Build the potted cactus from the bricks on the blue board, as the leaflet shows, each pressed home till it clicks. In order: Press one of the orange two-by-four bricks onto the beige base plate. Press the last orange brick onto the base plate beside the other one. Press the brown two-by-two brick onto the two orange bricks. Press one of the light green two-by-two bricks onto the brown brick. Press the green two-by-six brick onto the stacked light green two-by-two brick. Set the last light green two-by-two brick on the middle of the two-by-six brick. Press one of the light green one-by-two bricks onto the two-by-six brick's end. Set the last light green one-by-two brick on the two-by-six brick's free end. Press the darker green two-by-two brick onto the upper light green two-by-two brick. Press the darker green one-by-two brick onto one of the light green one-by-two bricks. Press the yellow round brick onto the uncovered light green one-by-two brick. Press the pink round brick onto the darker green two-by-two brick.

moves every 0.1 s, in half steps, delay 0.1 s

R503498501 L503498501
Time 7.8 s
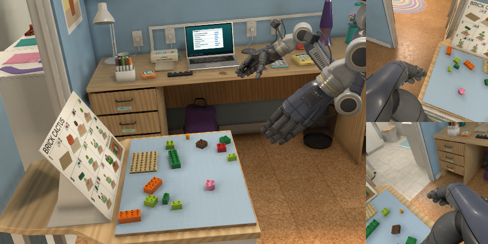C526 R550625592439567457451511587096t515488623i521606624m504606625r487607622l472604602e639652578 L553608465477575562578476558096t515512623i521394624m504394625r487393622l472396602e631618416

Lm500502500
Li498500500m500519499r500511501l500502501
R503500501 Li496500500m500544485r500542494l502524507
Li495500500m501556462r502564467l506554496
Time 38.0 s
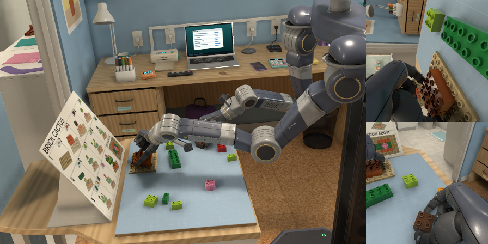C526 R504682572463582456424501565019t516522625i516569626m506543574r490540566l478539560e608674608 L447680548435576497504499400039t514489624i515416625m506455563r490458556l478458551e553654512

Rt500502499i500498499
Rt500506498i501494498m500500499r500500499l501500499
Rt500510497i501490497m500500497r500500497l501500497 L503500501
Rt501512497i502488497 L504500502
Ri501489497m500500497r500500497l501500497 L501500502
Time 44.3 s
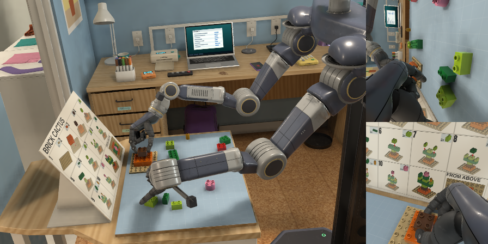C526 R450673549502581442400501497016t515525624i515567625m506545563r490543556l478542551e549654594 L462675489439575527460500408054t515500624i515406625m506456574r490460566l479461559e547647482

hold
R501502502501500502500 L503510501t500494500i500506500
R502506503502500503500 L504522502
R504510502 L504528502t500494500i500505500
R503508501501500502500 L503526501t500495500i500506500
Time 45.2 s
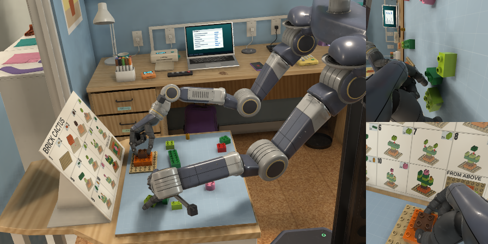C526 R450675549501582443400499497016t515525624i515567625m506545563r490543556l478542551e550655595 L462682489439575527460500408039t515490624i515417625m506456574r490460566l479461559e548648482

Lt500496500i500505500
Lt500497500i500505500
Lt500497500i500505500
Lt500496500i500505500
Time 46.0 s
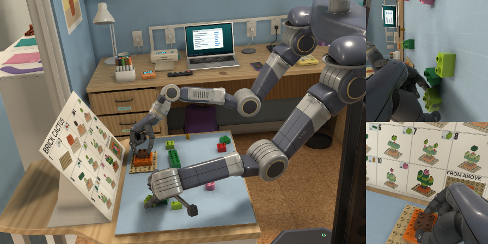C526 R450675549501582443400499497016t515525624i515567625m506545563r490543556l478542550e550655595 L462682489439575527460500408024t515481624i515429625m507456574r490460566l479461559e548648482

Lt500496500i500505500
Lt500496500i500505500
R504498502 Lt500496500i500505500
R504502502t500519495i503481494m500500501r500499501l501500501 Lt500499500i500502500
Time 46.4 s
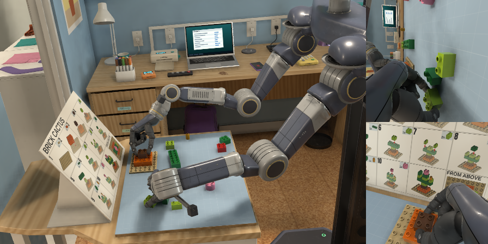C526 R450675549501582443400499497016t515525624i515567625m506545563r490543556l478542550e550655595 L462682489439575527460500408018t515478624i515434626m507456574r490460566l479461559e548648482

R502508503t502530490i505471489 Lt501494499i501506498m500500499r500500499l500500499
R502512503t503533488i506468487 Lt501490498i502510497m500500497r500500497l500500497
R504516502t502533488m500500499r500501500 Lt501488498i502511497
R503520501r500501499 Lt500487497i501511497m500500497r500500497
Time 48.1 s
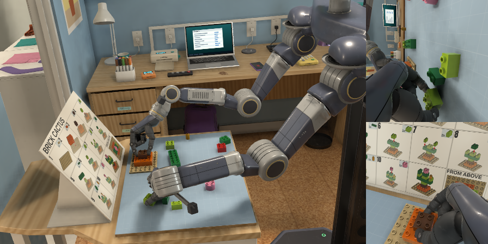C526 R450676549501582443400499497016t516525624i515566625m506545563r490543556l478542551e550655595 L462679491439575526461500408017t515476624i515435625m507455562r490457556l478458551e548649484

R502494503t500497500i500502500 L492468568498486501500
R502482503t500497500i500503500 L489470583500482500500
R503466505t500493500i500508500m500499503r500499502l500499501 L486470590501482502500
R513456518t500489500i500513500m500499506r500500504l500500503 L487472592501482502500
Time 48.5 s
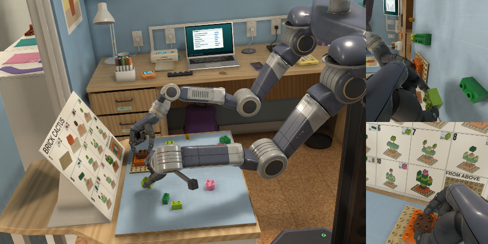C526 R450672550501582443400499497022t516520624i515570625m506544563r490543557l478542551e549654595 L459673508436575518473500404017t515476624i515435625m507455562r490457556l478458551e551653493

R523454538m500500507r500499504l500499504 L487476592500480500500
R532466558t499495500m500500506 L487476592500480500500
R540478571m500500506r500497504l501497504 L487476592501482502500
R543486577i500501500r500498504l501498503 L485478593499482503500
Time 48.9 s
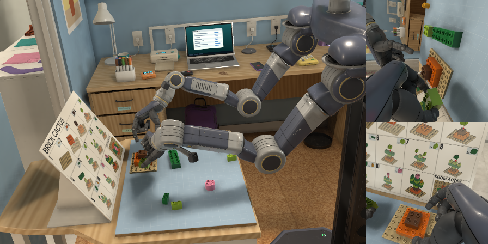C526 R455665559500582443400499498036t515512624i515581625m506544570r490542561l478541555e551656597 L456668526435575509486500401017t515476624i515435625m507455562r490457556l478458551e552655501

R543492577r500499504l501499503 L484482591498480501500
R539496570r500500502 L487490583501482502500e501492544
R533500559r500500502l500500502 L491500571501486502500
R525508541l500500501 L494510545500490500500
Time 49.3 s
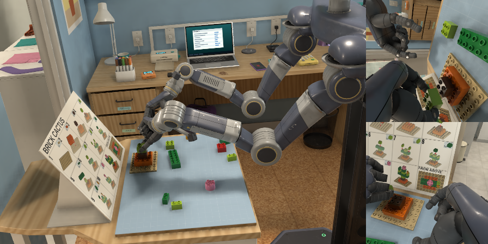C526 R464664576500582443400499498036t515512624i515582625m506544574r490540565l479539559e557661603 L452666545434575500500500400017t515476624i515435625m507455562r490457556l478458551e553654510

R515512521 L499518522
R507508508 L501512506501498502500
L502504499
hold
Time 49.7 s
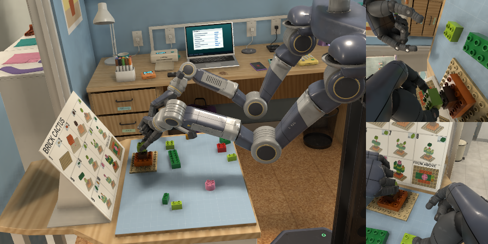C526 R466666580501582443400499497036t515512624i515582625m506544574r490540566l479539560e560663605 L451668549434575497504500400017t515476624i515435625m507455562r490457556l478458551e554654513

hold
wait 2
R501498497
hold
R502498496 L503498498
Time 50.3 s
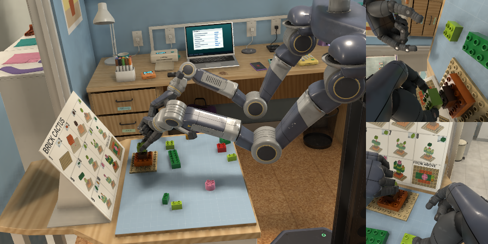C526 R466666580501582443400499497036t515512624i515582625m506544574r490540566l479539560e559663605 L451668549434575497503500400017t515476624i515435625m507455562r490457556l478458551e554655513

hold
hold
hold
L501504502
L501508502
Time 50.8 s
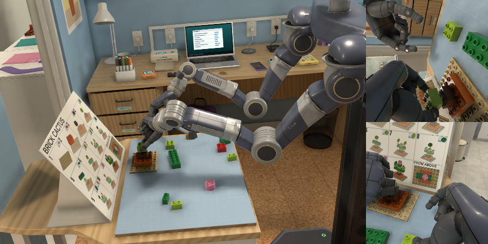C526 R466666580501582443400499497036t515512624i515582625m506544574r490540566l479539560e559663605 L451669549434575497503500400017t515476624i515435625m507455562r490457556l478458551e554655513

L503510501
L503508501
L502504499
hold
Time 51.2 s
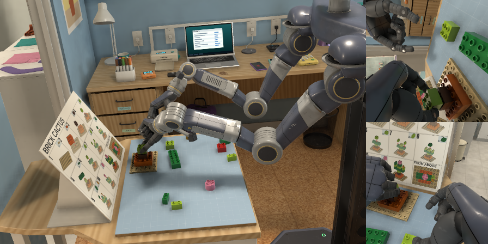C526 R466666580501582443400499497036t515512624i515582625m506544574r490540566l479539560e559663605 L451671549434575497503500400017t515476624i515435625m507455562r490457556l478458551e554655513

hold
L500500500t502480494i503519494m500500501r500501501
L498500501t503469489i505529488l501501501
L500502500t504466487i506531486l501500500
L502504499i506532486r500499500
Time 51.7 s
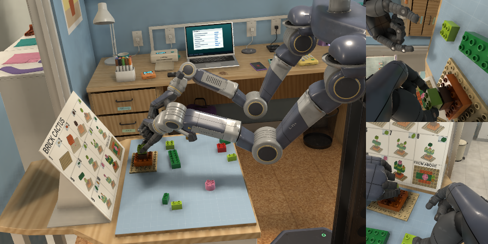C526 R466666580501582443400499497036t515512624i515582625m506544574r490540566l479539560e559663605 L451671549434575497504500400015t515475624i517435625m507455563r490458557l478458552e554655513

L504508500r500499499l500500499
L504510500
L503516501m500500499
L502520499
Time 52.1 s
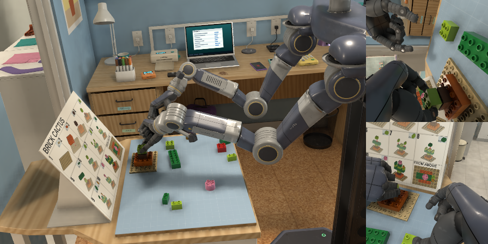C526 R466666580501582443400499497036t515512624i515582625m506544574r490540566l479539560e559663605 L451671549433574497504500400015t513475624i515435625m507455563r490457556l478458551e555655513

R500500500 L502522499
L502526499
hold
hold
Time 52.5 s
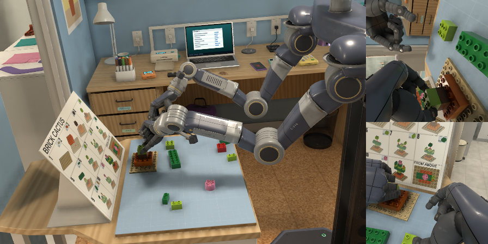C526 R467666580501582443400499497036t515512624i515582625m506544574r490540566l479539560e559663605 L451672549433574498504500400015t513475624i515435625m507455562r490457556l478458551e555656512

L502514499
L502504499
L502502499
hold
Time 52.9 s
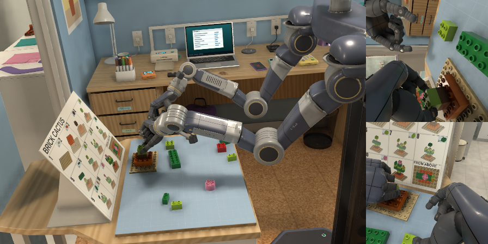C526 R466666580501582443400499497036t515512624i515582625m506544574r490540566l479539560e559663605 L451672549433575498504500400015t514475624i515435625m507455562r490457556l478458551e555656512

L503504501
hold
Lt503475492i505525490
L502502499t501491498i502509498
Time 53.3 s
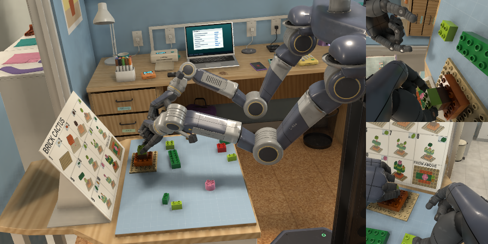C526 R466666580501582443400499497036t515512624i515582625m506544574r490540566l479539560e559663605 L451672549433575498504500400015t514475624i515435625m507455562r490457556l478458551e555655512

L502500499t500501500i500499500
L503500498t499502500i498498500
L502496499t499503500i499497500
L502480499t500504500i500496500
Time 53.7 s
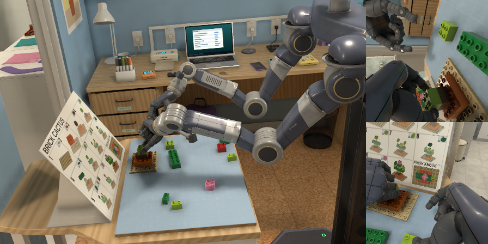C526 R466666580501582443400499497036t515512624i515582625m506544574r490540566l479539560e559663605 L451672549434575498503500400019t514477624i515432626m507455562r490457556l478458551e554655512

R504498495 L504458495t501511500i500488500m500501505r500502504l500501504
R509500483503498501500 L514440480i500487500m500502507r500501504l500501503
R514502466503494501500 L527430463m499501509r500502507l501502506
R523506444504492500500 L537430445r500500504l500500503
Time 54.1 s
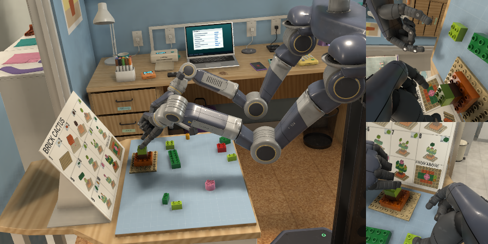C526 R467666577501583444400499496036t515512624i515582625m506544574r490540566l479539560e560663604 L453662546434575497503500400033t515487624i515420626m507457568r490458559l478460554e553654512

R527510428507492500500 L542432433m500500505r500500504l500500503
R530512417510490501500 L545434427m500500503r500500502l500500502
R530514414509488499500 L545438427r500500502
R530516421507490500500 L543446432e489494486
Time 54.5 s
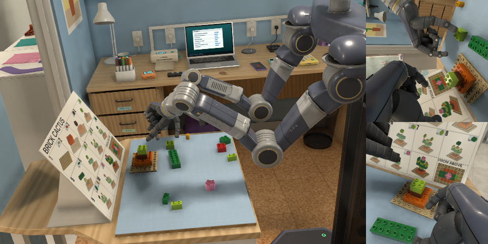C526 R473669561505586449401499489036t515512624i515582625m506544574r490540566l479539560e563665601 L462647532433574498503500400036t515489624i515418626m506457574r490459564l478460558e552654507

R525518433507492500500 L538454442r500501501l501500501
R518520456504494500500 L529474459r500501501
R510520478503496501500 L517492474
R506512490 L509500488r500500501l500501501
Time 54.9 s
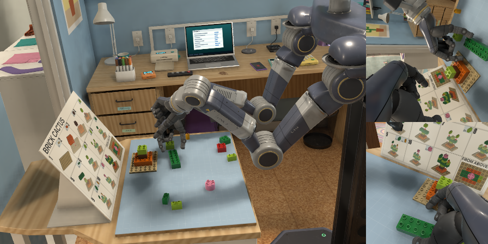C526 R478674548508588454402500483036t515512624i515582625m506544574r490540566l479539560e565666597 L469639520434575498503500400036t515489624i515418626m506457574r490460565l479460559e551654504

hold
hold
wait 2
R502498503
L501498502
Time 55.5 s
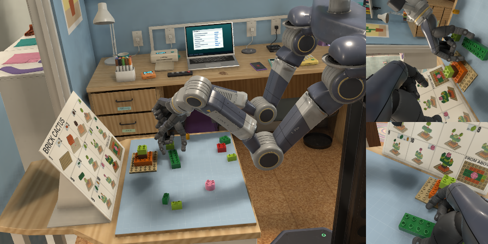C526 R478674548508588454402500482036t515512624i515582625m506544574r490540566l479539560e565666597 L470639520434575498503500400036t515489624i515418626m506457574r490460566l478461560e551654504

hold
hold
hold
R503512501t500505500i500495500
R501524502
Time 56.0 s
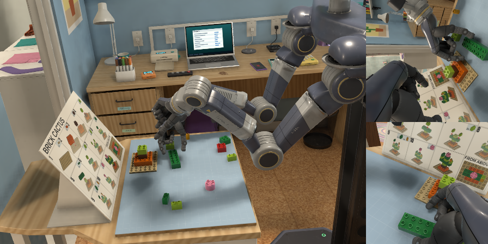C526 R478675548508588454402500482036t515512624i515582625m506544574r490540566l479539560e565666597 L470639520434575498503500400036t515489624i515418626m506457574r490460566l478461560e551654504

R501528502500502500500t500505500i500495500
R501528502t500504500i500495500
R502522499t500504500i500495500
R502510499t500504500i500495500
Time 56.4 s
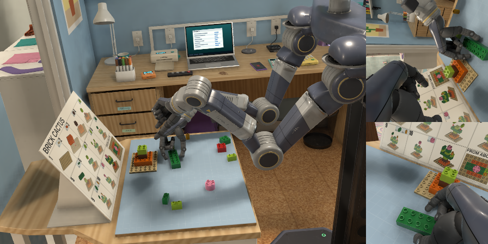C526 R477682549508588453401500483026t515518624i515574625m506544574r490540566l479539560e568668598 L470639520434575498503500400036t515489624i515418626m506457574r490460566l478461560e551654504

Rt500504500i500495500
R503500501t500504500i500495500
Rt500504500i500495500
Rt500504500i500495500
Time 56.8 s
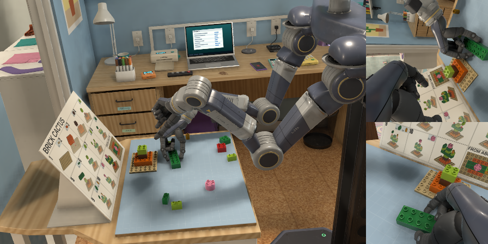C526 R478682549508588454401500483019t515522624i515569625m506544574r490540566l479539560e568668598 L470639520434575498503500400036t515489624i515418626m506457574r490460566l478461560e551654504

Rt500504500i500495500
Rt500502499i500497499
R503496501t501506499i501494498m500500499r500500499l500500499
R500484500t501510498i502490497m500500497r500500497l501500497
R496468500t501512497i501489497
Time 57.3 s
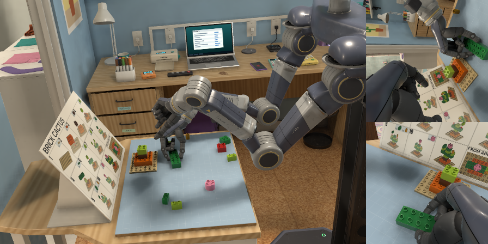C526 R477681549508588453401500483016t515524624i516566625m506544573r490540565l479539558e568668598 L470639520434575498503500400036t515489624i515418626m506457574r490460566l478461560e551654504

R484450500498502501500m500500497r500500497
R471440501498506501500m500500497r500500497l501500497
R454440502500508500500m500500497
R441444503500508500500m500500497r500500497
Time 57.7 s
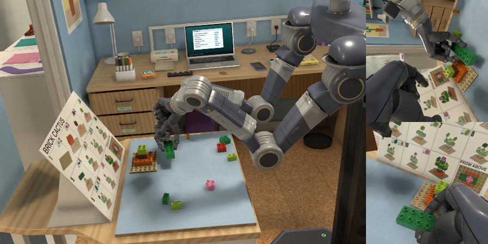C526 R472671549506588453401500486015t515525624i515566625m506544569r490540561l479539555e562664597 L470639520434575498503500400036t515489624i515418626m506457574r490460566l478461560e551654504

R432448503500510500500m500500497r500500497l500500498
R430456504500512500500
R435474504498512501500t500511498m500500497r500501498l500501498
R444494503498510501500
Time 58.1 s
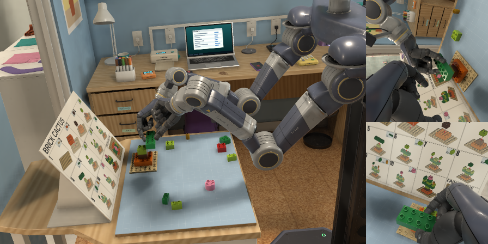C526 R456660549503588452400500494015t515525624i515566625m507544566r490540559l479539553e549654594 L469639520434575498503500400036t515489624i515418626m506457574r490460566l478461560e551654504

R466510502
R489520502500504500500m500501498r499501499l500501499
R501516502
R503504501
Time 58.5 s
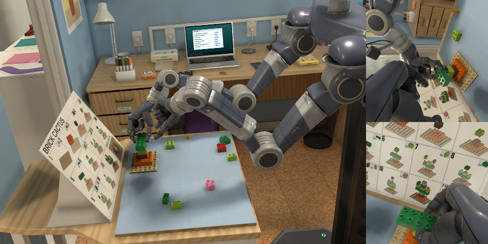C526 R450663550502587452400501498016t515525624i515566625m507544563r490541557l479540552e545650593 L469639520434575498503500400036t515489624i515418626m506457574r490460566l478461560e551654504

R503498501499500503500r500501499l500501499
hold
hold
R500504500
